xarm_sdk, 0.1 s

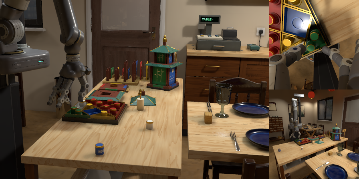R 392 82 93, 1 1 -100, -10 -99 -1, 43, tips 0 -35 176, 30 111 168, 0 32 178, -30 111 168. Base. Camera 1417 -949 515, -54 80 -25, 83 56 2
arm.set_servo_cartesian([392.4, 81.7, 93.4, -179.5, -0.3, -5.8])
arm.set_gripper_position(240)
arm.move_thumb(0.0, -34.6, 175.8)
arm.move_index(30.3, 111.5, 167.8)
arm.move_middle(0.0, 31.7, 177.8)
arm.move_ring(-30.3, 111.4, 167.8)
base.move(0.0, 0.0, 0.0)

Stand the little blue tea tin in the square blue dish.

arm.set_servo_cartesian([435.2, 54.2, 100.3, -179.6, 0.1, -5.9])
arm.set_gripper_position(254)
arm.move_thumb(0.0, -36.4, 175.7)
arm.move_index(30.3, 120.5, 160.4)
arm.move_middle(0.0, 33.3, 177.8)
arm.move_ring(-30.3, 120.4, 160.4)
base.move(-0.1, 0.0, 0.0)
